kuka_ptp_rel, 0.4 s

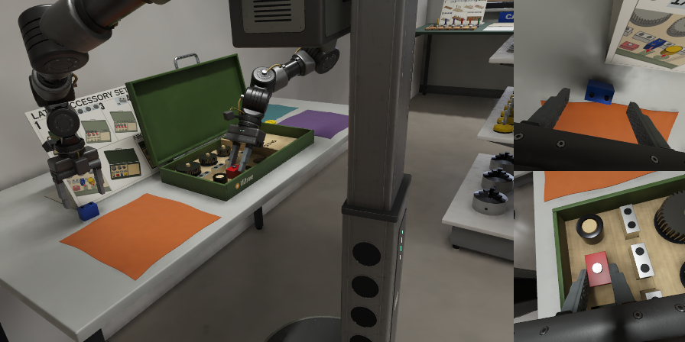R joints 17 38 -64 107 -40 -31 31, 312 -96 45, 10 56 -82, 99 -16 1, 30. L joints 69 15 -107 50 -60 -2 112, 588 227 63, 0 0 -100, -27 -96 0, 85. Torso joints 945. Base. Camera -265 860 530, 43 -80 -41, -89 -44 -7

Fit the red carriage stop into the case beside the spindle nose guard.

R: PTP_REL {A1 -0.23, A2 -0.16, A3 -0.06, A4 -0.67, A5 0.48, A6 0.29, A7 -0.70}
R: GRIP(23.0)
